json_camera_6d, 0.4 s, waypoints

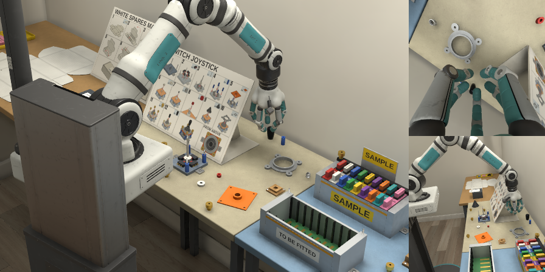R 209 -39 2183, 5 81 59, -57 -46 68, 32, tips 0 -24 147, 23 -8 147, 14 19 147, -14 19 147, -23 -8 146. Base. Camera 2034, 0 -86 -52
{"arm": {"position": [0.209, -0.039, 2.183], "rotation": [-0.819, 0.371, -0.438, -0.571, -0.457, 0.682], "gripper": 0.032, "thumb": [0.000, -0.024, 0.147], "index": [0.023, -0.008, 0.147], "middle": [0.014, 0.019, 0.147], "ring": [-0.014, 0.019, 0.147], "little": [-0.023, -0.008, 0.146]}, "base": [0.000, 0.000, 0.000]}

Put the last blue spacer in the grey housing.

{"arm": {"position": [0.273, -0.020, 2.294], "rotation": [-0.759, 0.452, -0.469, -0.646, -0.428, 0.632], "gripper": 0.032, "thumb": [0.000, -0.024, 0.147], "index": [0.023, -0.008, 0.147], "middle": [0.014, 0.019, 0.146], "ring": [-0.014, 0.019, 0.147], "little": [-0.023, -0.007, 0.147]}, "base": [0.000, 0.000, 0.000]}
